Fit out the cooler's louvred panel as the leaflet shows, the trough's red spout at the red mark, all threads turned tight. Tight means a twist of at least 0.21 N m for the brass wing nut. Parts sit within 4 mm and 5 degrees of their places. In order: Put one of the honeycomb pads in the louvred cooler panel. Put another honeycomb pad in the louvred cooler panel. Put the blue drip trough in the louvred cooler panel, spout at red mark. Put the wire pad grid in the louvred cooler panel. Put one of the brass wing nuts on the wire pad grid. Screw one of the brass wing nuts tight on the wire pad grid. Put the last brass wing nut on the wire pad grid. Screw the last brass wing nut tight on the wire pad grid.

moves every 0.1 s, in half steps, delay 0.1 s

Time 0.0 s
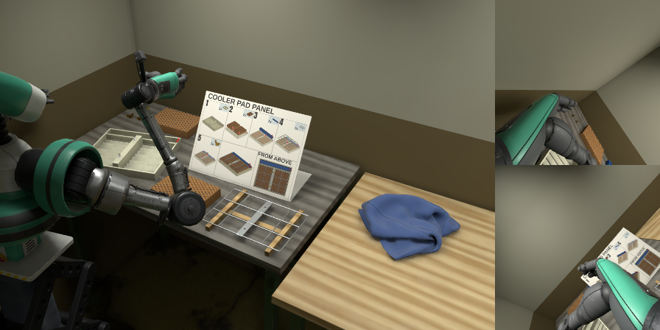C534 R436664613467517593594510532096t515488623i521606624m504606625r487607622l472604602e458724523 L324706658588512547548488413096t515512623i521394624m504394625r487393622l472396602e264757562

hold
Rt500499499i500502499
Rt500492497i500509496m500505498r500503499
Rt499485492i500515491m500514492r500509495l499505497
Rt501480487i500522485m500516489r500515490l499511492
Rt501483487m500515488r500517488l498518484
Rt499491491i500509491r500511491l499513487
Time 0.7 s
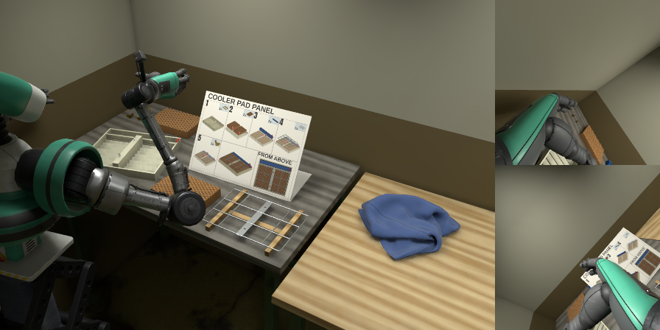C534 R436664613467517593594510532096t515474616i521619617m504618618r487615617l471609599e458724523 L324706658588512547548488413096t515512623i521394624m504394625r487393622l472396602e264757562

Rt500495495i500504495m500508493r500508494
Rt500498497m500505496r500506495l499504495
Rt500499499i500502499l500502497
R506510507491500495500l500501499
R515526517480500484500l500501500
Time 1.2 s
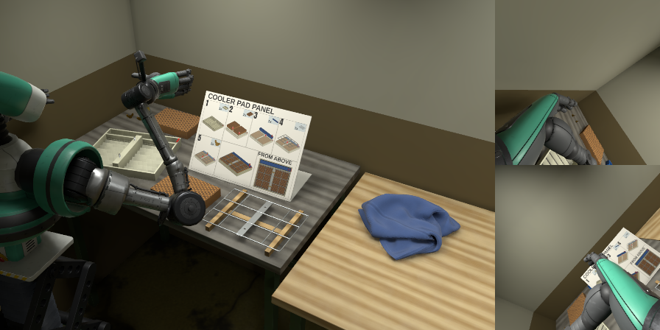C534 R436664613467517593594510532096t515464606i521630607m504630608r487630605l470624584e458724523 L324706658588512547548488413096t515512623i521394624m504394625r487393622l472396602e264757562

R522550521466500472500l500501499
R523576519455498461500l500501499
R518598509451494453500
R513612501450492451500
R507620492452488452500e513474449
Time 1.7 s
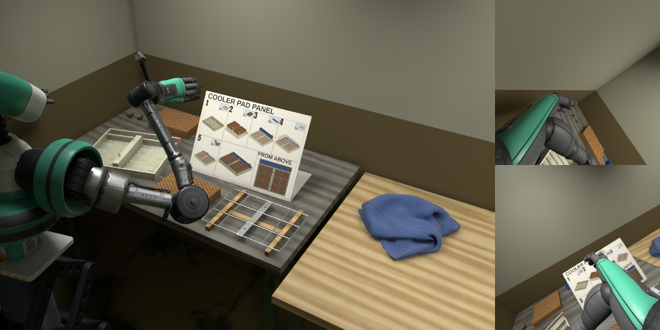C534 R441681617476553581594493533096t515464606i521630607m504630608r487631604l470624584e462718518 L324706658588512547548488413096t515512623i521394624m504394625r487393622l472396602e264757562

R507624488454482452500e511472444
R506628485454478457500e509472448
R506628483454474459500e505478459
R506628483452470462500e503486475
R508628484450468468500
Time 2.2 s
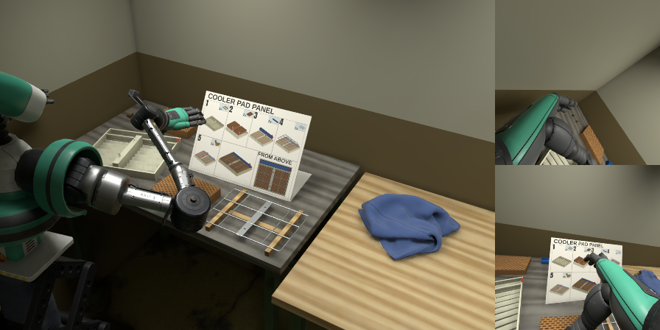C534 R444716613496588547579474555096t515464606i521630607m504630608r487631604l469625583e464711505 L324706658588512547548488413096t515512623i521394624m504394625r487393622l472396602e264757562

R509630487446468473500
R512626492445468477500
R510608497451472483500
R507584498461480491500
R504552500476488495500
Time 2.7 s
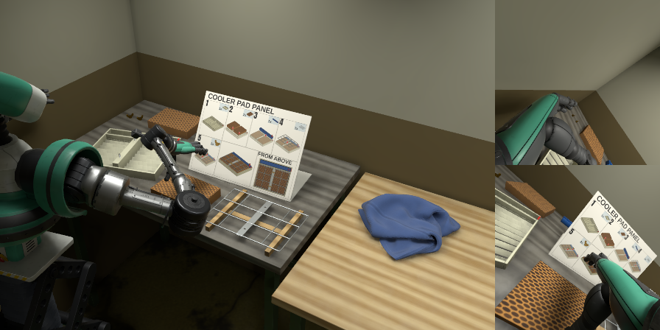C534 R448750608511599502554492584096t515464606i521630607m504630608r487631604l469625583e463717509 L325706658588512547548488413096t515512623i521394624m504394625r487393622l472396602e264758562

hold
R500502500
hold
hold
R497502501500506500500
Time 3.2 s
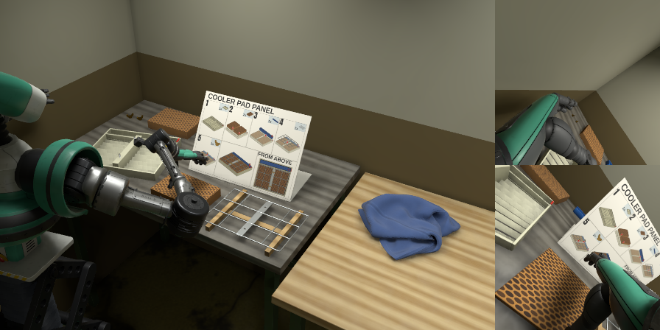C534 R449757608514599492550500587096t515464606i521630607m504630608r487631604l469625583e462720511 L324706658588512547548488413096t515512623i521394624m504394625r487393622l472396602e264758562

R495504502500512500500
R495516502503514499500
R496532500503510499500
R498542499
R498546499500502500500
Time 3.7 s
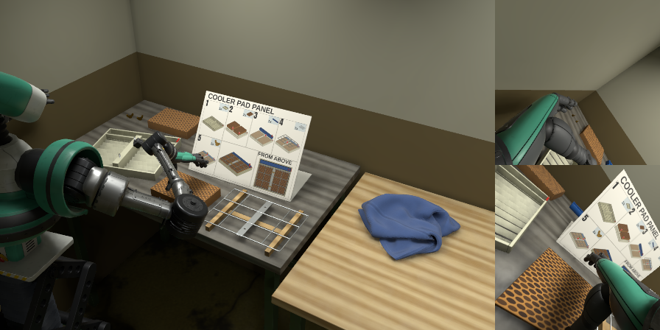C534 R448761608513599492557499582096t515464606i521630607m504630608r487631604l469625583e460723513 L324706658588512547548488413096t515512623i521394624m504394625r487393622l472396602e264758562

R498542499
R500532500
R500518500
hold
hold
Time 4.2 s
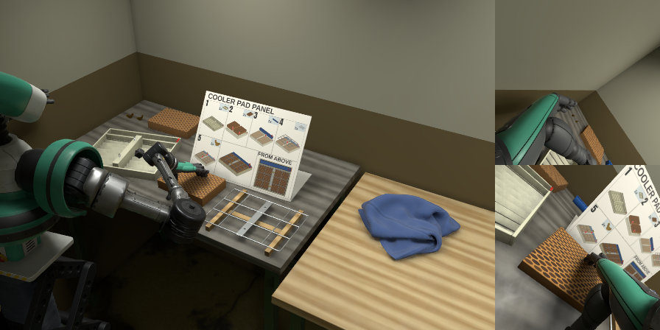C534 R448770608513599492557499582096t515464606i521630607m504631608r487631604l469625583e459726512 L324706658588512547548488413096t515512623i521394624m504394625r487393622l472396602e264758562

hold
R500482500i500498501m501499501
R502460501
R503446508
R505448519i500501500
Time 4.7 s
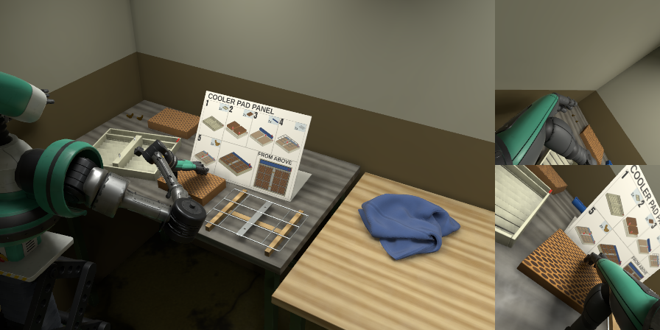C534 R448766608513599492557499582096t515464606i521629607m504631608r487631604l469625583e459725512 L325706658588512547548488413096t515512623i521394624m504394625r487393622l472396602e264758562

R511470538497498501500
R516494553
R517514551
R512526541
R507538522500500500500
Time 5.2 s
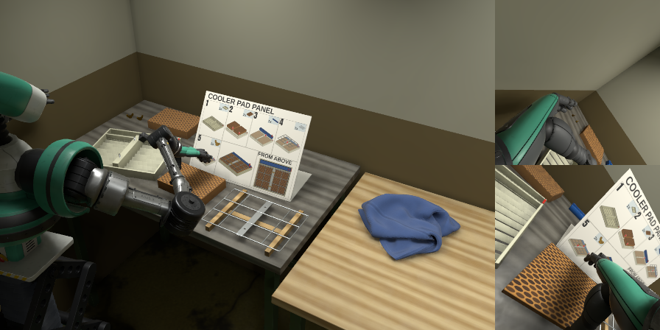C534 R451761618513599491557501582096t515464606i521630607m504630608r487631604l469625583e457727522 L324706658588512547548488413096t515512623i521394624m504394625r487393622l472396602e264758562

R502544507
R500540500e498504493
R501530498
R501516498
hold
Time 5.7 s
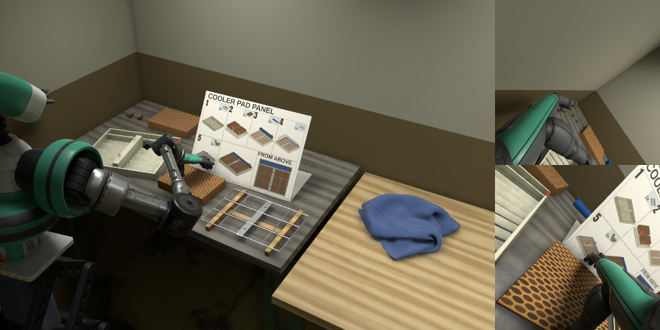C534 R452770621513599490557501582096t515464606i521630607m504630608r487631604l469625583e455730523 L324706658588512547548488413096t515512623i521394624m504394625r487393622l472396602e264758562

hold
Rt500503503i500495504m500497503r500497503l501497503
R500498500t500508507i500490508m500491507r500491507l502493508
Rt500512509i500486510m500488510r500487510l502491510
R500498500t500506506i500487509m500488509r500487509l502492508
Rt501498497i500498501m500491506r500491506l501494506
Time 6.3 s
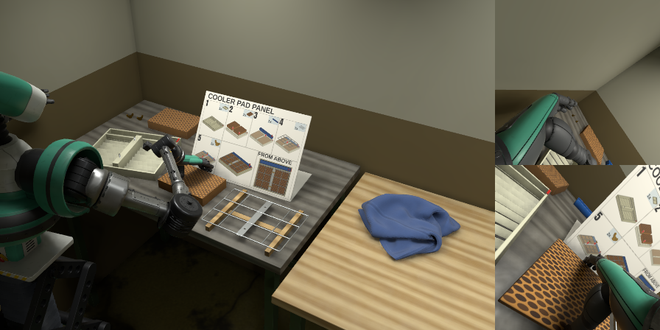C534 R452771621513599491557501582096t515468611i521623613m504623615r487623611l471619590e455730523 L324706658588512547548488413096t515512623i521394624m504394625r487393622l472396602e264758562

Rt501503501i500497501m500502498r501500500l500497502
R499500497t500505502i500498500m500504496r500501500
R501494498t500510507i500494503m500502498l500497502
R500488500i500496503m500498501r500499501l500498502
R500484500t499506504i500495503r500497501
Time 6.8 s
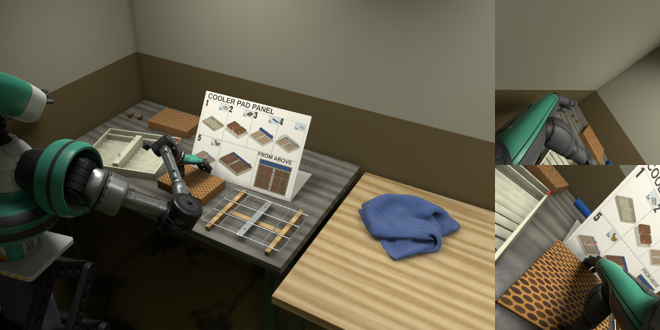C534 R452770621513599490557501582096t515469612i521620615m504621616r488619615l472612596e455730523 L324706658588512547548488413096t515512623i521394624m504394625r487393622l472396602e264758562

R500478500t499503501i500494503
R500474500t499503501i500490504m500496502r500497501l500499501
R500468500t501505502i500495503l500498501
R500460500t501505503i500497502m500496502
R500458500t501499500i500504499m500500501r500499501
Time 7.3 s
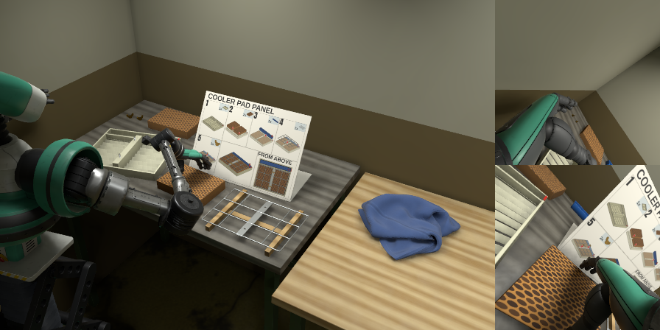C534 R452763621513599491557501582096t515477616i521612620m504616619r488615616l472609599e456728524 L324706658588512547548488413096t515512623i521394624m504394625r487393622l472396602e264758562

R499470502t500503503i500499501m500497503r500496503
Rt500504502m500497503
R500500500t500504502
R500500500t500503501
Rt500502500i500498501m500498500
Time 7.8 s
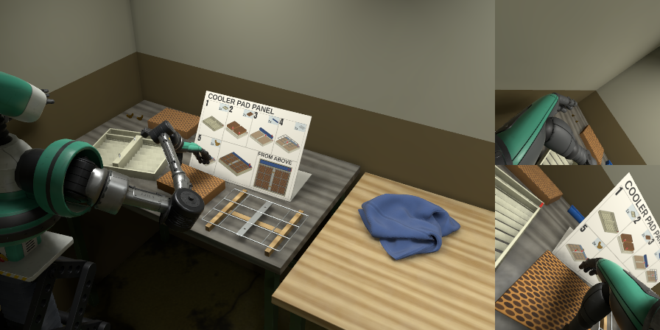C534 R452758621513599491557501582096t515482619i521611621m504612623r488612619l472609599e457727525 L324706658588512547548488413096t515512623i521394624m504394625r487393622l472396602e264758562

R498500499t500498500i500502499m500502498r500504498l500503498
R499502497t499489495i500512493m500510493r500510493l499509493
R500502496t500482489i500518487m500513491r500513490l499512490
R500502496t501485489m500515489r500514488l499509491
R499502497501502498500t498491491i500509492r500510492l499506494
R499502497t500495494m500506494r500506495l499504496
